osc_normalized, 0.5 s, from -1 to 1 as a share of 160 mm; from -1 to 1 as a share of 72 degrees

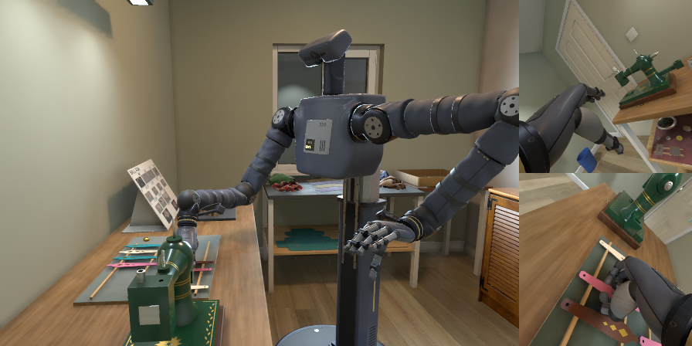R 560 -64 12, -1 -1 -100, 51 86 -1, 8, tips 17 29 106, 18 60 107, 7 44 71, -10 40 64, -22 40 57. L 337 379 152, 72 0 -70, -70 0 -72, 96, tips 15 12 123, 21 -106 124, 4 -106 125, -13 -107 122, -28 -104 102. Base. Camera 900 829 459, -54 -83 -16, -83 55 -1

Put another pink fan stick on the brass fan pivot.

[-0.002, -0.009, 0.129, 0.000, 0.000, 0.000, 0.90, 0.000, 0.000, 0.000, 0.000, 0.000, 0.000, 0.000, 0.000, 0.000, 0.000, 0.000, 0.000, 0.000, 0.000, 0.000, 0.000, 0.000, 0.000, 0.000, 0.000, 0.000, -1.00, 0.000, 0.000, 0.000, 0.000, 0.000, 0.000, 0.000, 0.000, 0.000, 0.000, 0.000, 0.000, 0.000, 0.000, 0.000, 0.000, 0.000, 0.000]
